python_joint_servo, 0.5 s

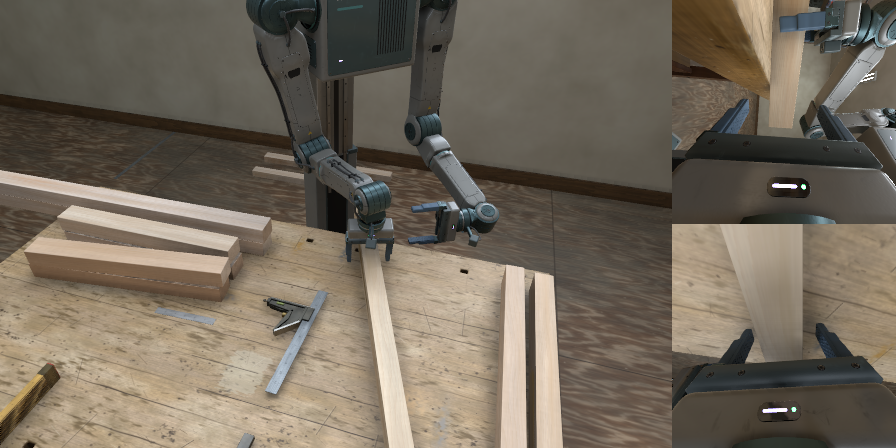R joints 1 -12 102 -8 -111 24, 422 -155 887, -15 7 -99, -43 -90 0, 90. L joints 1 -2 70 82 -106 -20, 371 25 892, -31 -95 0, 0 0 100, 100. Torso joints 937. Camera 1279 -687 1743, -71 36 -60, 46 89 0
right.servo_j([0.011, -0.203, 1.779, -0.143, -1.932, 0.420])
right.gripper.move(0.090)
left.servo_j([0.021, -0.032, 1.221, 1.439, -1.854, -0.343])
left.gripper.move(0.100)
torso.move(0.937)

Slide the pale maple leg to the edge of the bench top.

right.servo_j([0.129, -0.123, 1.660, -0.079, -1.878, 0.444])
left.servo_j([0.022, -0.032, 1.220, 1.439, -1.854, -0.343])
